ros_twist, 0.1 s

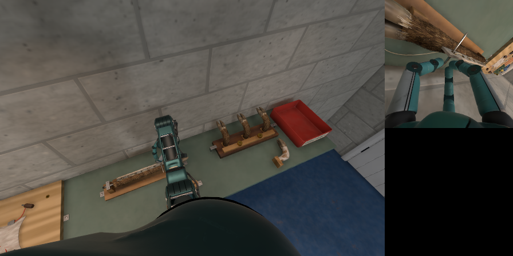R 411 290 105, -34 41 -85, -60 60 53, 10, tips 0 -22 153, 8 5 153, -7 4 153. Base. Head 17 54. Camera 100 22 860, 56 17 -81, 30 -96 0

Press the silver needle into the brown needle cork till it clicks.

twist: {linear: {x: 0.001, y: -0.001, z: -0.011}, angular: {x: 0.00, y: 0.00, z: 0.00}}
gripper: {position: 0.008}
thumb: {thumb_x: 0.000, thumb_y: 0.000, thumb_z: 0.000}
index: {index_x: 0.000, index_y: 0.000, index_z: 0.000}
middle: {middle_x: 0.000, middle_y: 0.000, middle_z: 0.000}
cmd_vel: {linear: {x: 0.000, y: 0.000}, angular: {z: 0.00}}
head: {pan: 0.00, tilt: 0.00}
